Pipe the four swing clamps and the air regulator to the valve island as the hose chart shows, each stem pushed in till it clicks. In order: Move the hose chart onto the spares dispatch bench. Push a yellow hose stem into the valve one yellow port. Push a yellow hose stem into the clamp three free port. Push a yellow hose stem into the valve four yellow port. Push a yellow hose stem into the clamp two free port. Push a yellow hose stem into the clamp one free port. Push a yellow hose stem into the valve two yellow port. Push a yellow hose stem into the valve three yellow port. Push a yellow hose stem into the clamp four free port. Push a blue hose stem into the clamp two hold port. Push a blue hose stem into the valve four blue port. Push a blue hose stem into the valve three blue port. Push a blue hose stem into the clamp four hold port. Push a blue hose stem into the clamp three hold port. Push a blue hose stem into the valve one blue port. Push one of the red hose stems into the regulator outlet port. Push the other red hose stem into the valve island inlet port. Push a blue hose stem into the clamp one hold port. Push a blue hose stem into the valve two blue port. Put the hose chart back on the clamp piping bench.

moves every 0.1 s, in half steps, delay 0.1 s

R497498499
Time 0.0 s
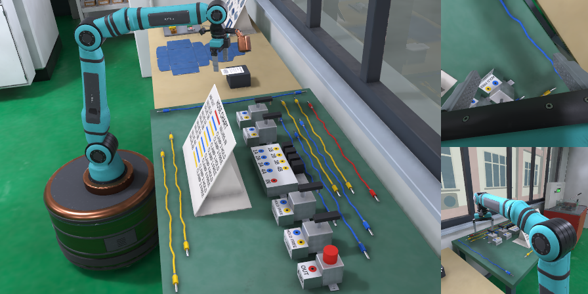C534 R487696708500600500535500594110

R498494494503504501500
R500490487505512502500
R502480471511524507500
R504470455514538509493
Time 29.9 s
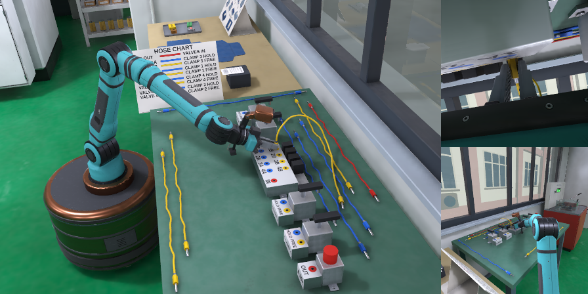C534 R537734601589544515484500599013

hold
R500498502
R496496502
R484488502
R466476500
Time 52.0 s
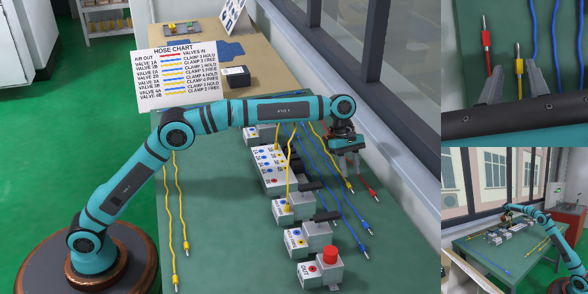C534 R595736553513589456404500471034

hold
R496496498
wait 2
R497496497
R495496496
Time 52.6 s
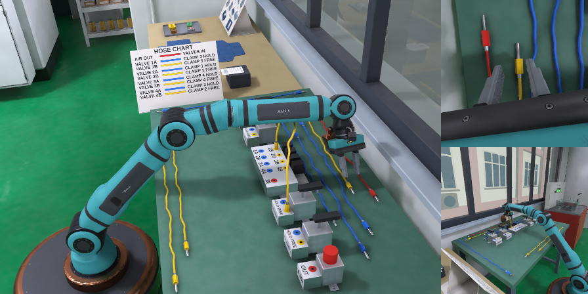C534 R595736553513589456404500471034

hold
hold
hold
R498502499500500500492
R498510499
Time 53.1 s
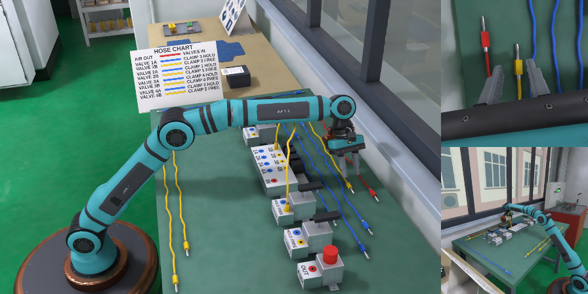C534 R595736552513589456404500471034

R498522499
R498532499
R497540501
R497542501
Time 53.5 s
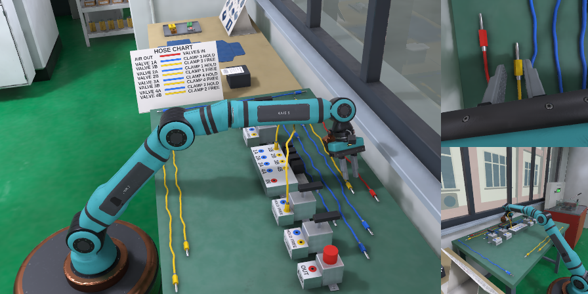C534 R595740552513589456404500471026

R497534501
R498524499
R498512499
hold
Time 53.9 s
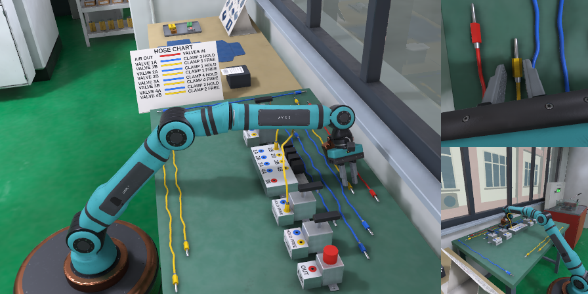C534 R595746553513589456404500471026

hold
R496500498500500500474
hold
hold
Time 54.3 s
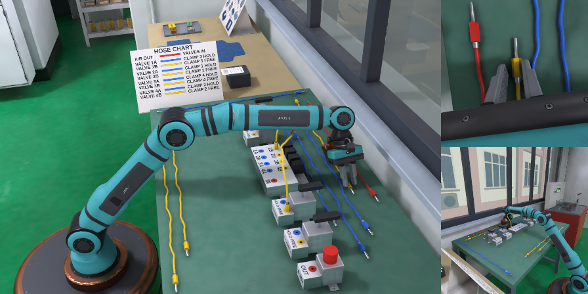C534 R595747553513589456404499471015

hold
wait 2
R496486498
R496468498
R491434500503502499500
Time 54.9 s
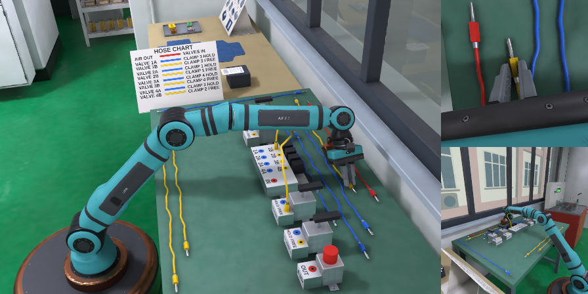C534 R595746553513589456404500471013

R484402501503506497500
R473370501506512496500
R461352500511518496500
R448346500515524495500
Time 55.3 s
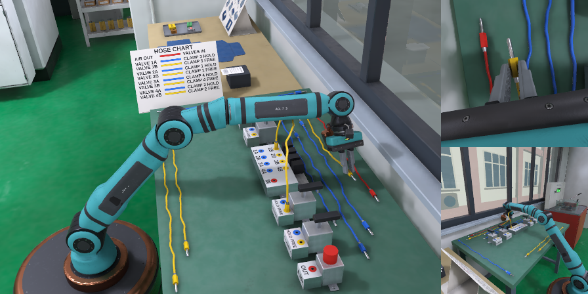C534 R591726553512590458403502477013

R435344501517528494500
R425348502520532490500
R416350503522532488500
R409356502526534485500
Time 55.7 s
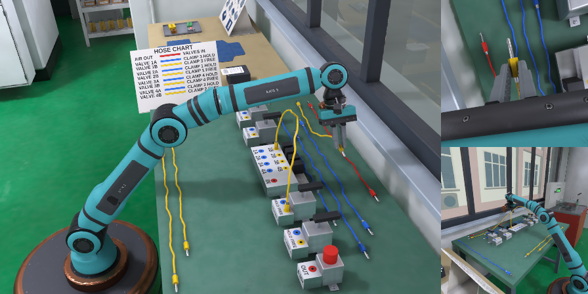C534 R582704553510593466401508492013

R403360500529534484500
R398366500530536483500
R390372501531536481500
R384380503533536478500
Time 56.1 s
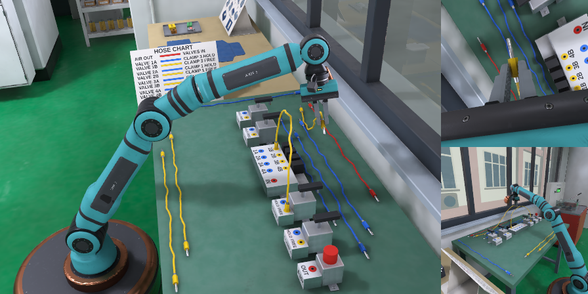C534 R566681553513597479402516515013

R378392505537536477500
R371414510542536475500
R367440515544536474500
R371476522548536474500
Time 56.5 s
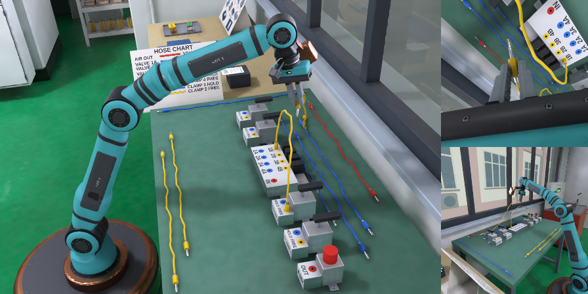C534 R546664555524597496411523539013

R378510526551534473500
R396548531553532472500
R410578535554532471500
R432604537554532469500
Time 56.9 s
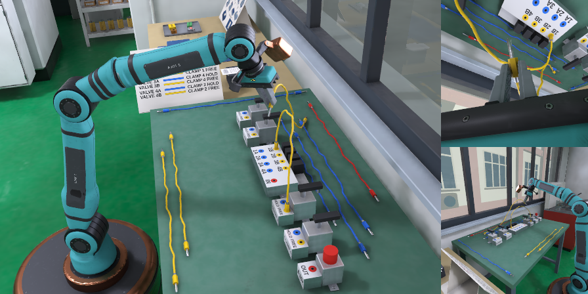C534 R526667560540590518425521562013

R454620537553532468500
R483630535549532468500
R507634532547534467500
R535632528542534469500
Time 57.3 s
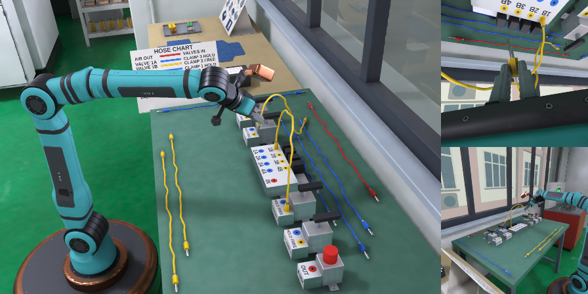C534 R520690567563570535444510582013

R555628524536534469500
R573618514527532473500
R584610508520530476500
R581594501513524482500
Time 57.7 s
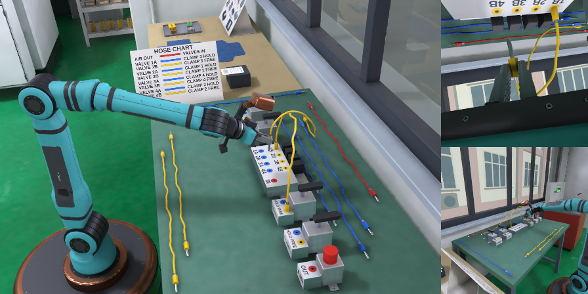C534 R529708570578553533459502591013

R569580499510518487500
R546558498505512492500
R524538498
R510520498
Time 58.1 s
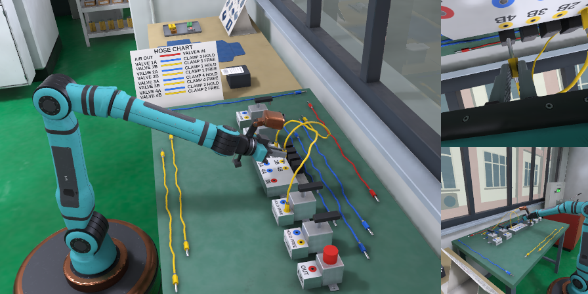C534 R540722570584546528469499595013

hold
hold
hold
hold
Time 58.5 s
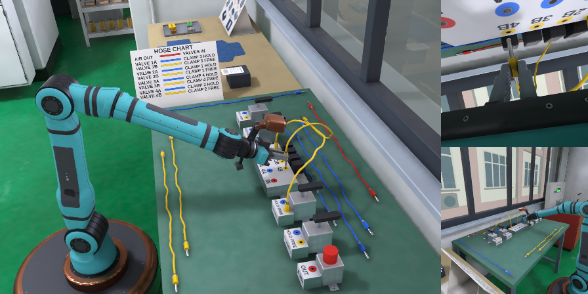C534 R541724569585546527470499595013

hold
hold
R500498502
hold
hold
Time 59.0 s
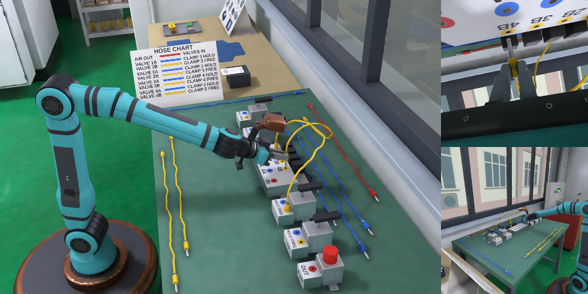C534 R541724570585546527470499595013

hold
hold
R496502502500502498500
R496508504
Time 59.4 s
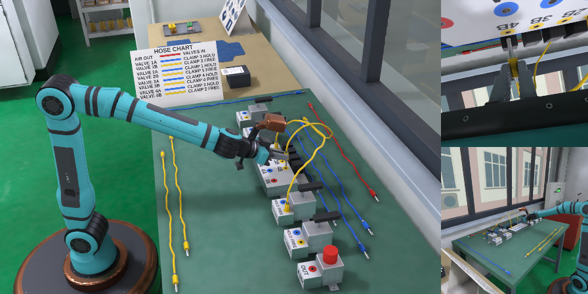C534 R542724570585546527470499595013

R496516504
R498520502
R498516500
hold
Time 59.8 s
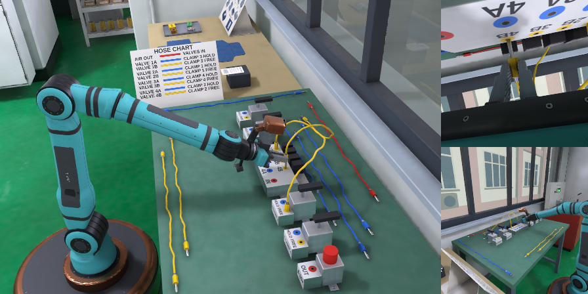C534 R541727570585545526471500596013

hold
hold
hold
R498512500
R498526500
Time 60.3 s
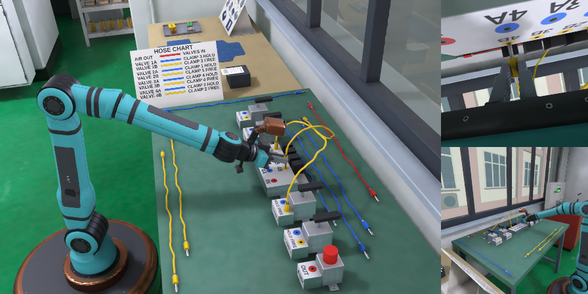C534 R541728570585545526471500596013

R498538500
R498546500
R498548500
R500554500
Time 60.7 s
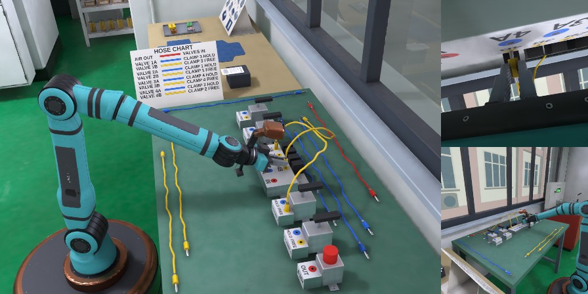C534 R541731570586543527471500596013

R500544500
R500536502
R500522502
R500508502
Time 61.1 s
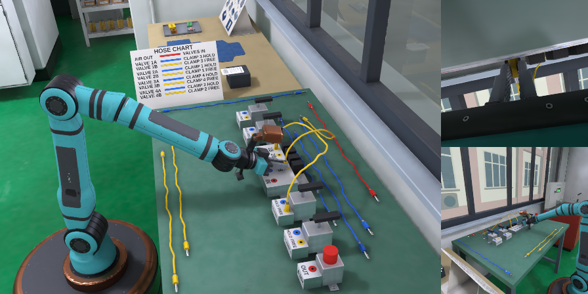C534 R541734570587541527471500596013

R498500502
R498494502
R498492502
hold
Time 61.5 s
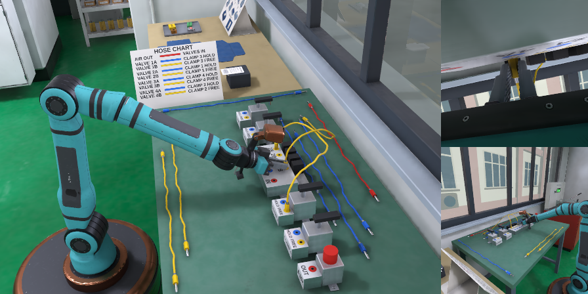C534 R541734570585545527470499596013

hold
hold
R498496500
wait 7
R498498500500500500510
hold
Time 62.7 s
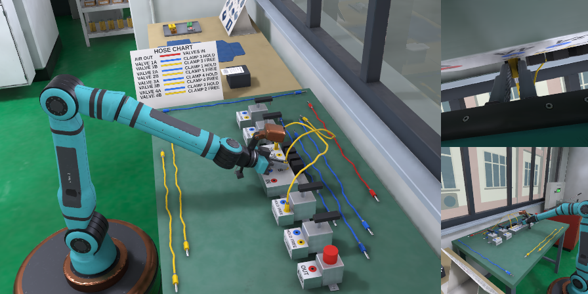C534 R541734570585545526471500596013

hold
hold
hold
R490490498
R476482493
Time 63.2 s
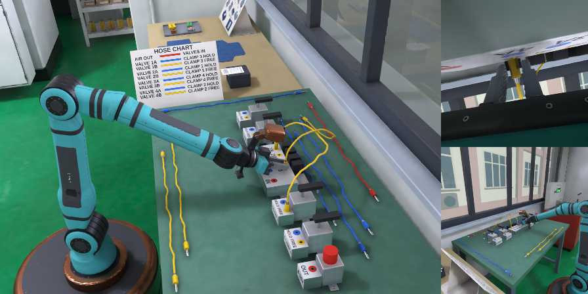C534 R541734570585545526471500596023

R452468489
R428454484500500502500
R412446488504500506500
R406440500508500512500
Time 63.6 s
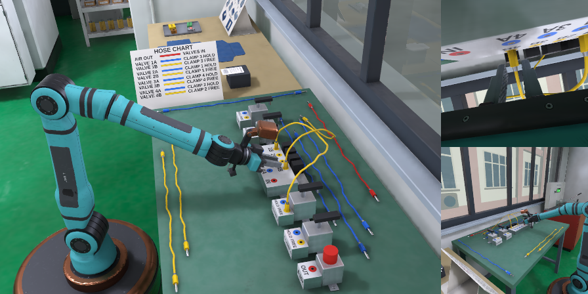C534 R533729568585546526471499596023

R417440522515500522500
R435442546519502531500
R458448569523504539500
R477456585523508543503
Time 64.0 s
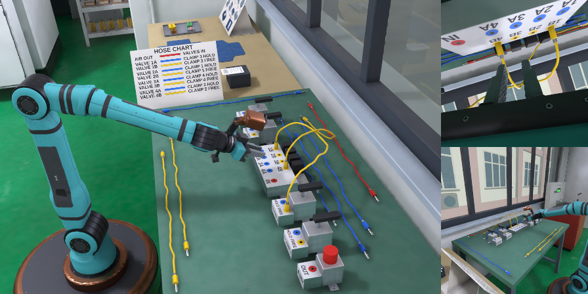C534 R520719573579554531472487595023

R495460598523512547500
R508466606523516549500
R522472614522520552500
R535478619519524554500
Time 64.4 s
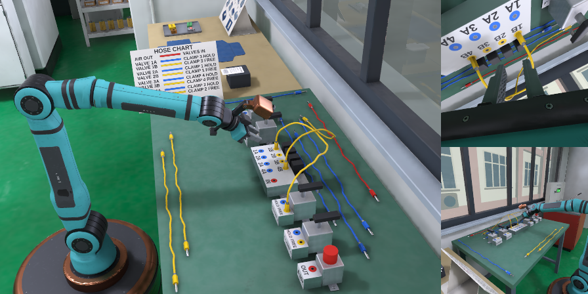C534 R520713589564569534484469594026

R548482621519528553500
R557486623518532552504
R564490621517536552500
R570492620516540552500
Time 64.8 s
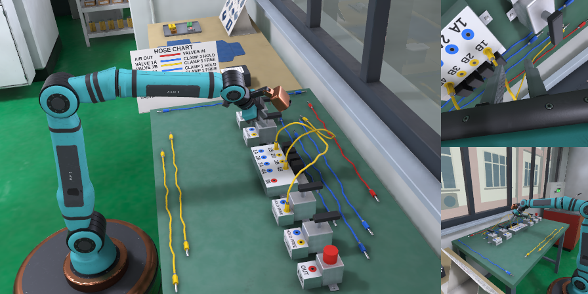C534 R528710610546583533511458590030

R576496615517544549500
R580500611516546549504
R585504606516550548500
R586510603516552548500
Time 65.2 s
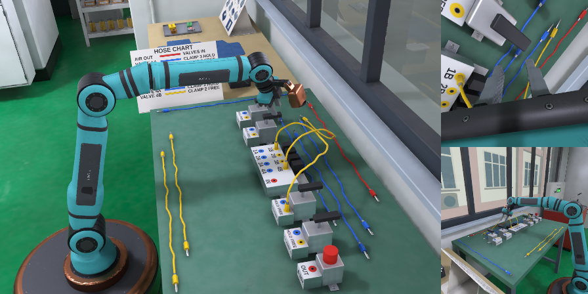C534 R541710629528591531546459579034

R586516601517554546500
R586522600519554546500
R586530598519554546500
R586540596520554544503
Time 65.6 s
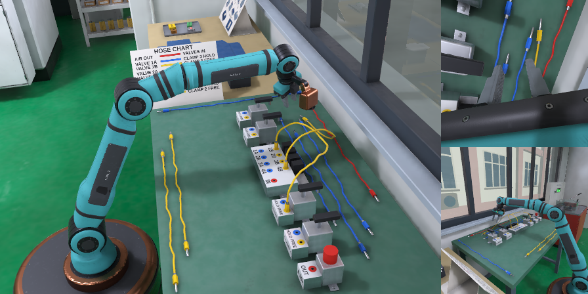C534 R557713647512593534578470555034

R580552590519554542500
R574564582520550536500
R560572567516542529500
R544576550513530521500
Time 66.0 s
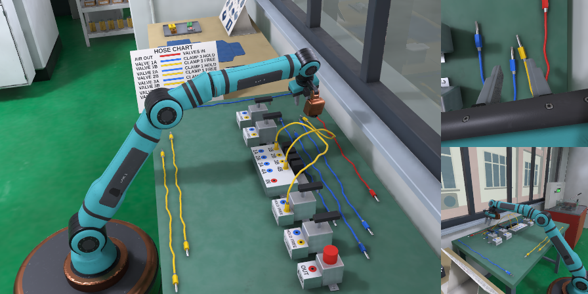C534 R570723662502591541596486525037

R527566531508520514500
R511548516
R502528507503504503500
hold
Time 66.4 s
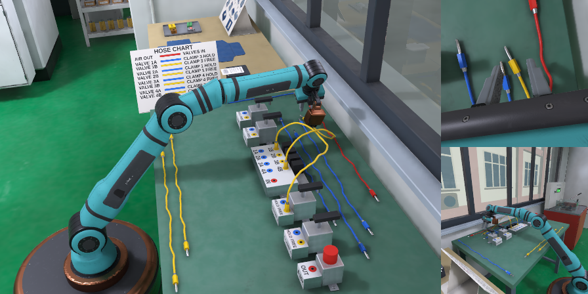C534 R575735668499589545599494514037

hold
R499498498
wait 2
R498496499
R498496499500500500495
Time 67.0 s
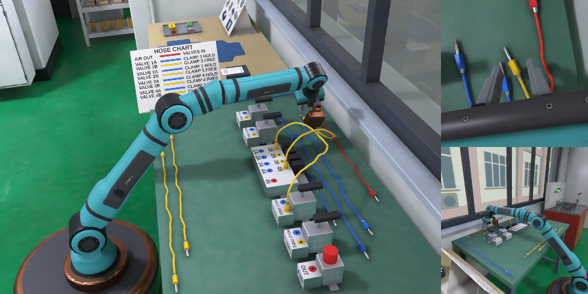C534 R575735667499589546599494514037

R498500499
R496506499
R496518499
R496530499
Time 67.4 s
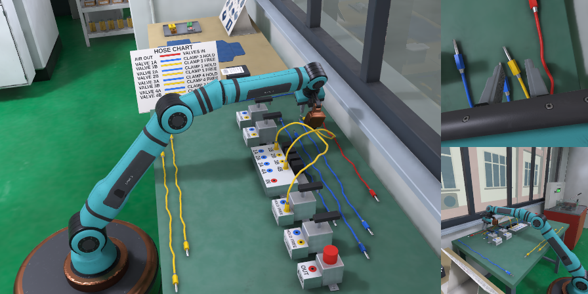C534 R576736668499589546599494514032

R496540499
R498544499500498500500
R498538499
R498530499
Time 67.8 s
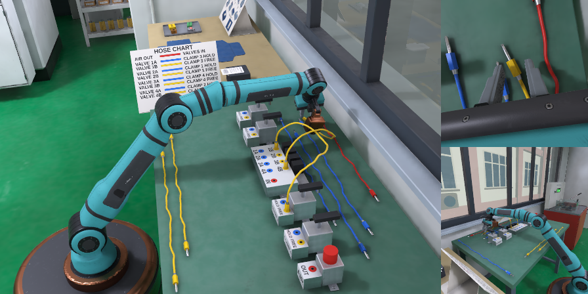C534 R575743668499589546599494514032

R498516499
R498512499501500498469
hold
hold
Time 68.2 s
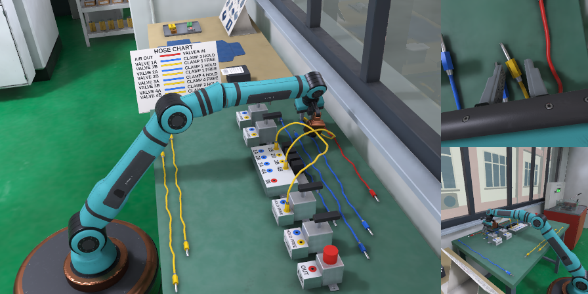C534 R575745668499589546599494514021

R498514499498500501500
hold
hold
hold
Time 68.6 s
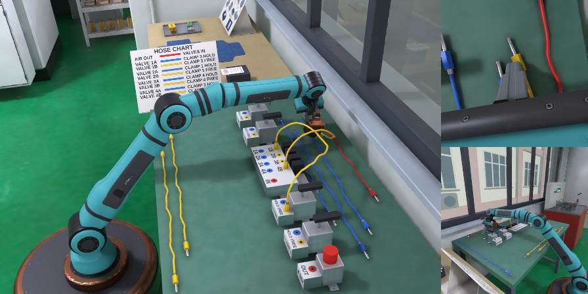C534 R575744667500589546599493514000

R498496499500500500500
hold
hold
hold
R496494499
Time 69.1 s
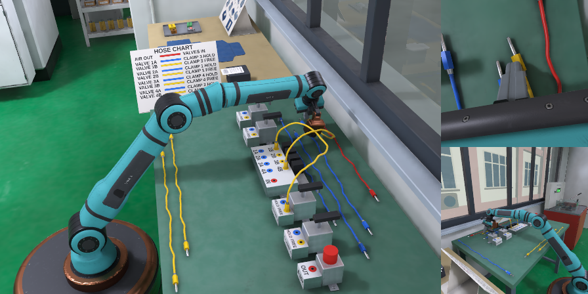C534 R575744667499589546599493514000

hold
hold
hold
R496496499500500500531
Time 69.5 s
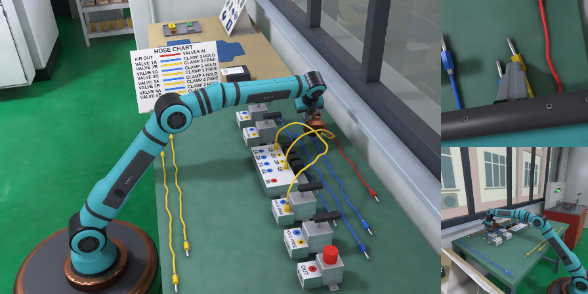C534 R575744667499589546599493514000

hold
R498496499
hold
hold
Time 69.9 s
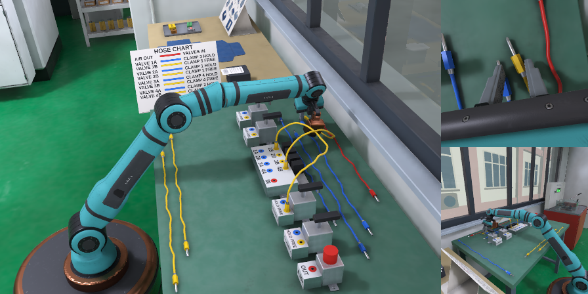C534 R575744667499589546599493514031

hold
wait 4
R497496497
hold
hold
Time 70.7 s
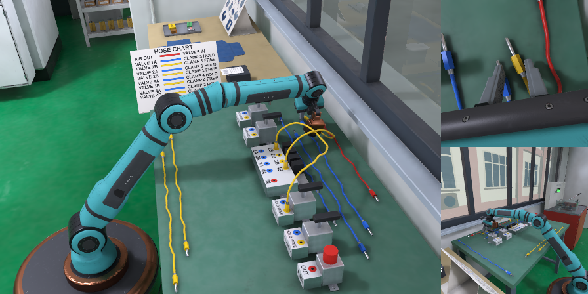C534 R575744667499589546599493514031

hold
R498496499
R498492499500500500504
R498472501
R498454499
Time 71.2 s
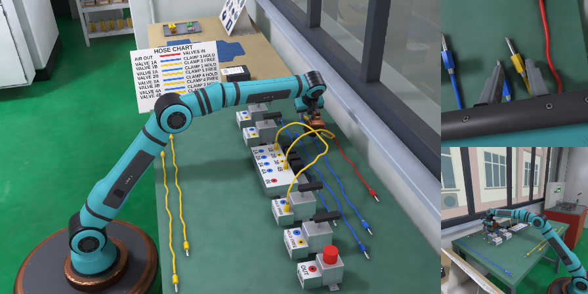C534 R575744667499589546599493514035

R498446499
R496454499
R498470499
hold
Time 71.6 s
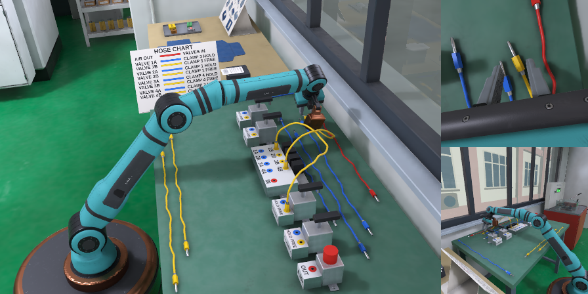C534 R575737667499589546599493514035

hold
hold
R498502499499500502494
R499508502499502504500
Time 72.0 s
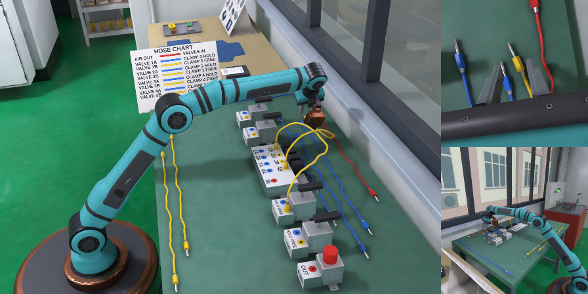C534 R575735667499589546599493514035

R503520505498502508500
R507528506497502510500
R505536505
R503538503498502506500
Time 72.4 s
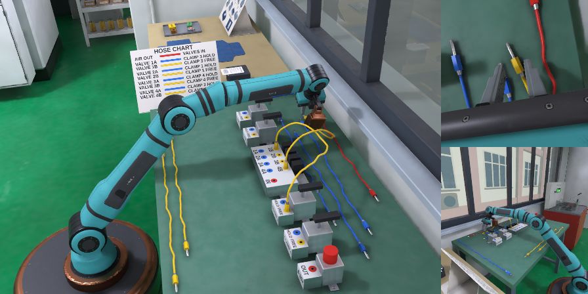C534 R576740668495589545599499513029

R499530502
R496520499
R487512494
R479502492
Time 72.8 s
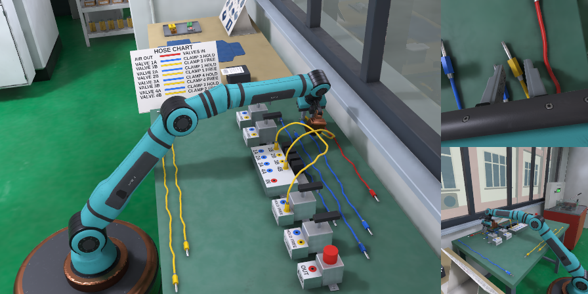C534 R577745669494589544599500512029

R479496492
R487496494
R495504496
R499510498
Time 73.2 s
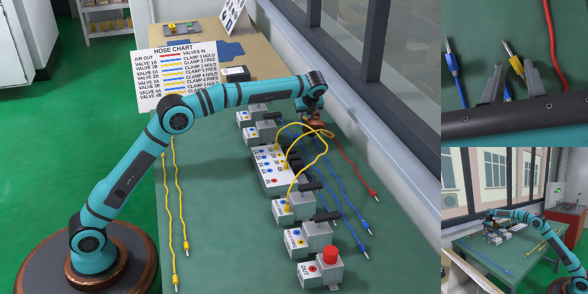C534 R574745668495589545599500512029

hold
hold
R498508499500498500471
hold
hold
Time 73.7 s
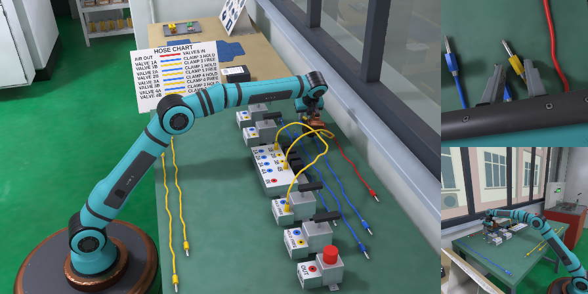C534 R574745668494589545599500512020

hold
hold
hold
hold
